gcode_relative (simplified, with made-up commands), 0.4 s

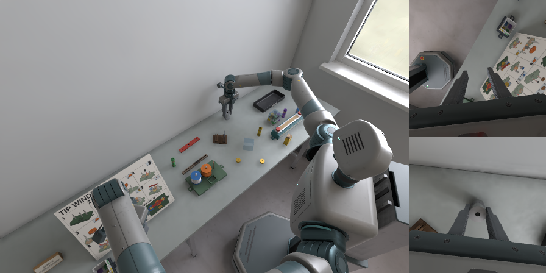R 583 -567 42, 0 0 -100, -53 -85 0, 39. L 640 337 312, -1 0 -100, 99 16 -1, 50. Base. Camera 337 460 1077, 24 -59 -77, -93 -36 -1

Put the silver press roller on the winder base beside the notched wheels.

T1 G91 G1 X-1.1 Y-0.2 Z24.2 A0.0 B0.0 C0.0 S32.6
